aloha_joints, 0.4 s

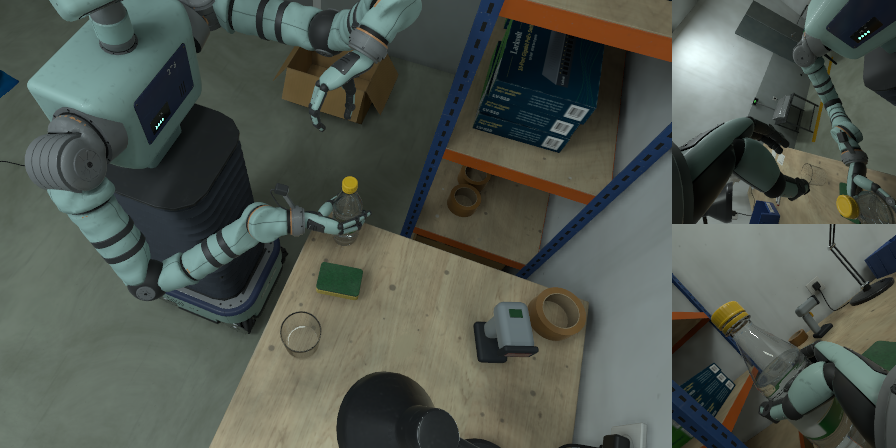R joints 24 20 -29 113 3 -39 130, 537 -29 113, 46 89 -6, 89 -46 0, 45, tips 13 11 105, 18 76 107, 3 61 106. L joints 91 22 -17 69 148 -128 -11, 478 -20 354, 12 -32 -94, 56 80 -20, 47, tips 13 -9 105, 18 -69 105, 4 -70 105. Torso joints 263. Camera 656 -521 954, -15 45 -88, 93 36 3
[1.591, 0.389, -0.296, 1.203, 2.575, -2.234, -0.195, 0.59, 0.013, -0.009, 0.105, 0.018, -0.069, 0.105, 0.004, -0.070, 0.105, 0.416, 0.356, -0.502, 1.968, 0.048, -0.674, 2.276, 0.56, 0.013, 0.011, 0.105, 0.018, 0.076, 0.107, 0.003, 0.061, 0.106, 0.263]

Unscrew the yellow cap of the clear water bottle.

[1.582, 0.383, -0.296, 1.211, 2.563, -2.229, -0.200, 0.58, 0.013, -0.009, 0.105, 0.018, -0.069, 0.105, 0.004, -0.069, 0.105, 0.448, 0.365, -0.488, 2.020, 0.112, -0.759, 2.276, 0.37, 0.014, 0.038, 0.100, 0.016, 0.059, 0.108, 0.004, 0.047, 0.101, 0.263]
